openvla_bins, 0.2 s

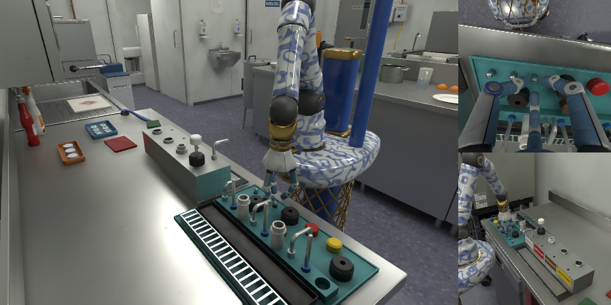R 139 121 845, 0 90 43, 21 42 -88, 23, tips 0 -19 147, 17 10 147, -17 10 146. Base. Camera 1429, -1 -90 -43

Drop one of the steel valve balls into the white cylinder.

127 140 132 128 128 128 42 128 128 128 128 128 128 128 128 128 128 128 128
